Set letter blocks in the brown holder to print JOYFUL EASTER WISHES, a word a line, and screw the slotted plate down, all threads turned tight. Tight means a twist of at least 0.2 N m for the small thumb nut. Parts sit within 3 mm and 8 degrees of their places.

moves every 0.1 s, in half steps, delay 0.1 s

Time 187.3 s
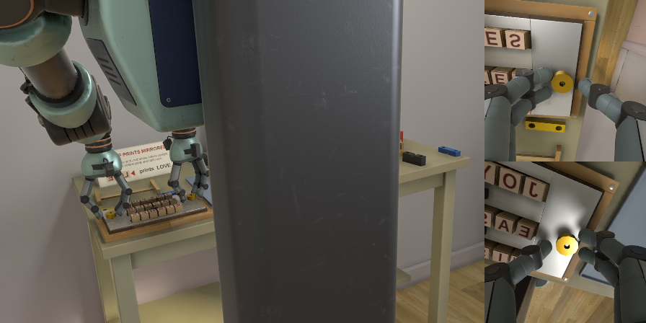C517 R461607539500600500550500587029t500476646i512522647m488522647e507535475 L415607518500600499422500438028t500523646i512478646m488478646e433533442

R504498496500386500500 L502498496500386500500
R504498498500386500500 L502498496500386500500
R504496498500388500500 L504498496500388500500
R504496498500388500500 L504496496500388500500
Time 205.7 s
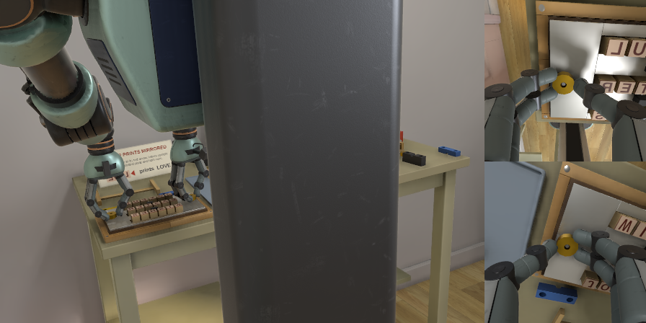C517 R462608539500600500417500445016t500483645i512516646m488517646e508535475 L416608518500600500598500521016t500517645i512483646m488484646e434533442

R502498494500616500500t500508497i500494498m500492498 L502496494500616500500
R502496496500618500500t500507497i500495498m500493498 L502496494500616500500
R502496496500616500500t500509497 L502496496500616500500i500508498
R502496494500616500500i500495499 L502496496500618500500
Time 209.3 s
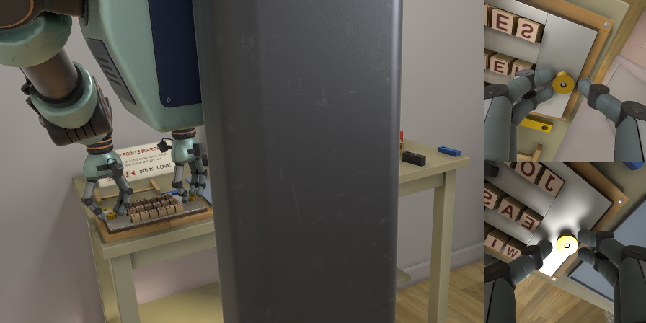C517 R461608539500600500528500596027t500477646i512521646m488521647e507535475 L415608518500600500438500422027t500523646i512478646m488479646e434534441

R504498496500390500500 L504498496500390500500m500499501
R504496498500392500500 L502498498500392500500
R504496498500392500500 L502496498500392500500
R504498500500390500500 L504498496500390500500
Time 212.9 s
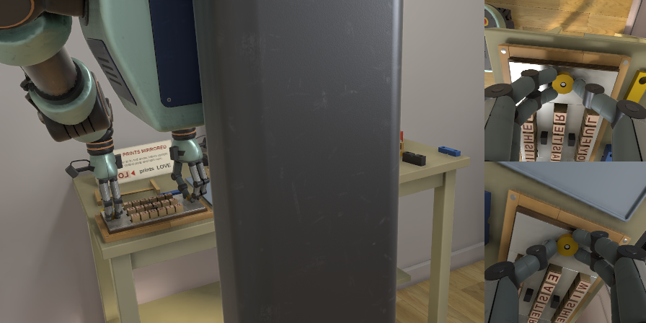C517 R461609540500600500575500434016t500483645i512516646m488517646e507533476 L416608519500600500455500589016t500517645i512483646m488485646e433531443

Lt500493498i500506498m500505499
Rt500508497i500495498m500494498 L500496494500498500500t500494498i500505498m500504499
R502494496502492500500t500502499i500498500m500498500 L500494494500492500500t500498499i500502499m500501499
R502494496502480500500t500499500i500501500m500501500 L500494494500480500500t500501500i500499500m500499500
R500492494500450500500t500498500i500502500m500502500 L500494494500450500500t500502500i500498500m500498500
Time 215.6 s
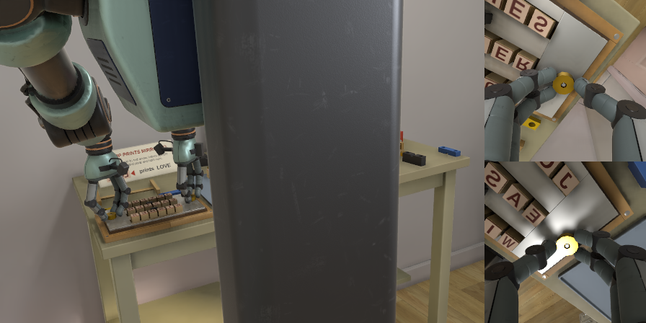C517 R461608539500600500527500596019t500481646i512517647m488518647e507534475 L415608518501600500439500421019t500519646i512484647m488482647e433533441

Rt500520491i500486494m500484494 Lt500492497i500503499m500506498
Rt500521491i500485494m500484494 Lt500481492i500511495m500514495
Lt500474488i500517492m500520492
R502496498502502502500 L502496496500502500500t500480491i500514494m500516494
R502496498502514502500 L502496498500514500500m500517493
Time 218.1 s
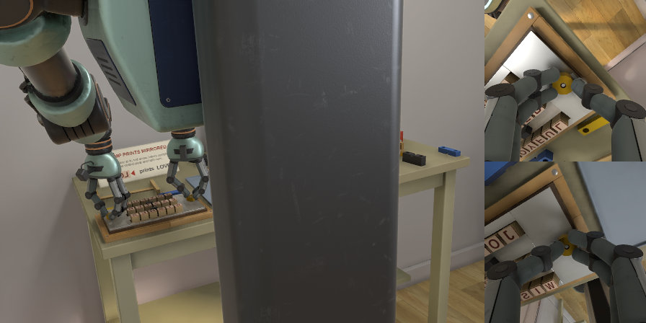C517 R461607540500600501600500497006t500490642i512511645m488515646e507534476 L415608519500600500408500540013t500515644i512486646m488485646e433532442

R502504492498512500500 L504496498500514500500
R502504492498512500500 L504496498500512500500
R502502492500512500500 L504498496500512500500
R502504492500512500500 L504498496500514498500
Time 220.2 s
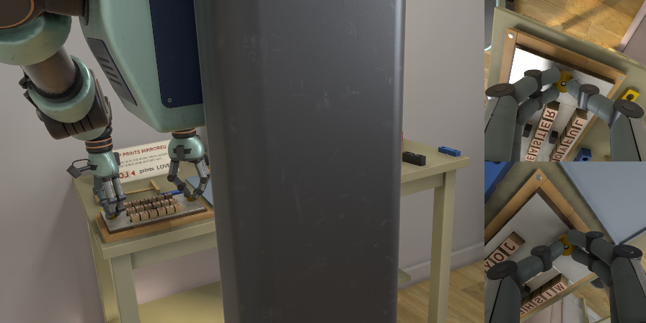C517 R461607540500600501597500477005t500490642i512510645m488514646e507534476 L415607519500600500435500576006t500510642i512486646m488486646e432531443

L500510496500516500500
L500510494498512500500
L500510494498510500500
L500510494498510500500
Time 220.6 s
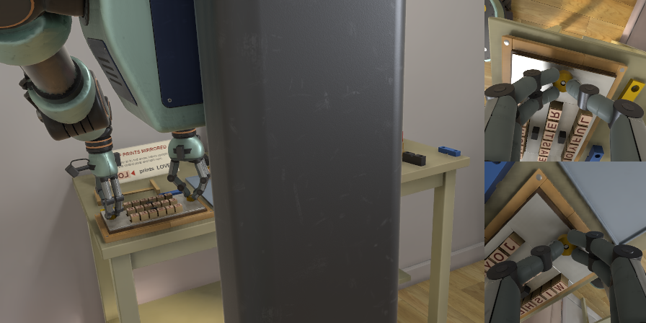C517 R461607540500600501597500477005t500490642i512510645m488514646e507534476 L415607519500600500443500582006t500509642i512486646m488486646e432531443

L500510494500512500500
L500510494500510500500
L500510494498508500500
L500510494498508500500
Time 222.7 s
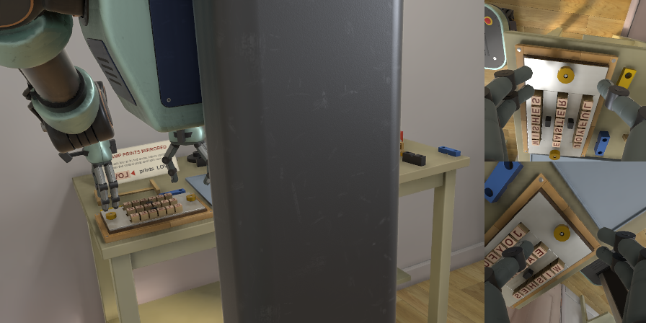C517 R464594539500600501597500477070t500456646i512543647m488543647e508538472 L413595516500600500451500587070t500544645i512457647m488457647e435537439

R546442494 L476440459500490500500
R546454494 L476454459500490500500
R538468494 L478470467498492500500
R530478495 L483480475498494500500
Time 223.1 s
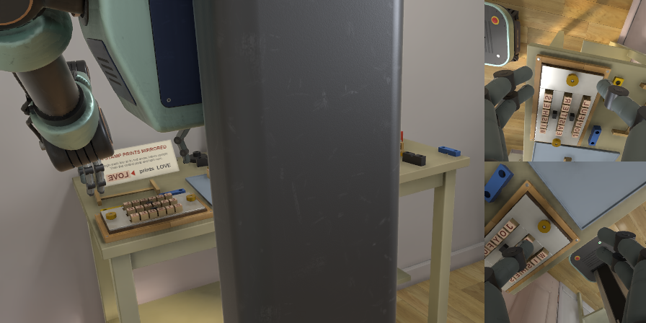C517 R474583538500600501597500477070t500456646i512543647m488543647e512542470 L408584508500600500444500583070t500544645i512457646m488457647e434542434

R518492497 L493490484i500500501
R506498498 L498496494
hold
hold
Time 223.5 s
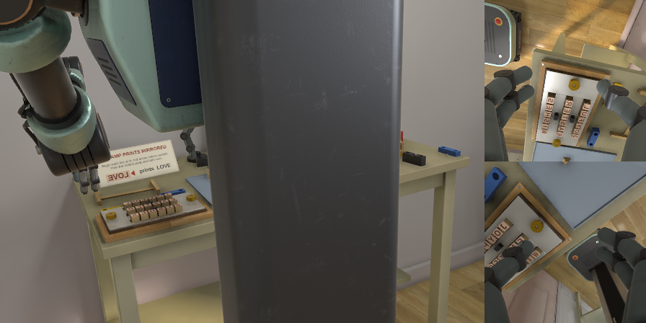C517 R475583538500600501597500477070t500456646i512543647m488543647e513543470 L407584507500600499444501583070t500544645i512457647m488457647e434542433

hold
hold
R500498500
L502500500
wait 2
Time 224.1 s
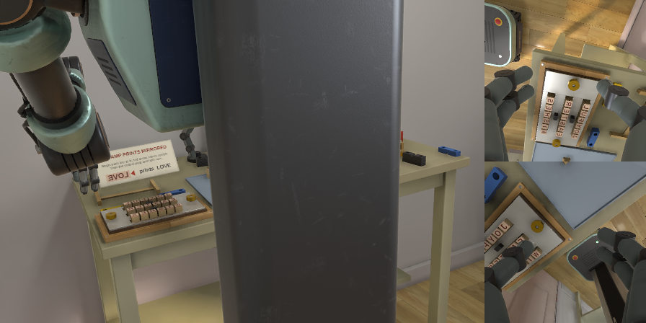C517 R475583538500600501597500477070t500456646i512543647m488543647e513543470 L407584507500600499444501583070t500544645i512457647m488457647e434542434

hold
hold
hold
hold
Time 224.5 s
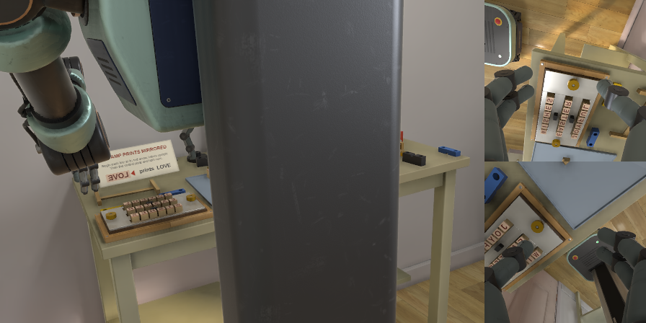C517 R475583539500600501597500477070t500456646i512543647m488543647e513543470 L407584507500600499444501583070t500544645i512457647m488457647e434542434

L500498498
hold
hold
hold
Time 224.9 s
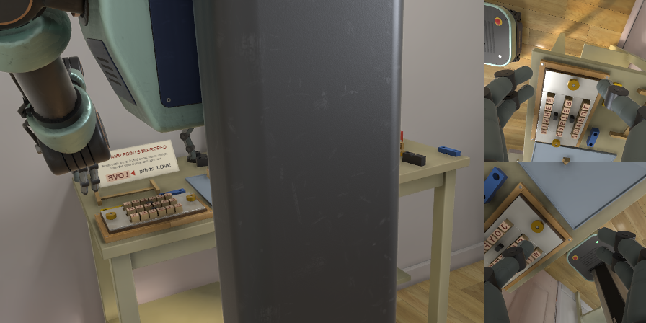C517 R475583539500600501597500477070t500456646i512543647m488543647e513543470 L407584507500600499444501583070t500544645i512457647m488457647e433542434

done
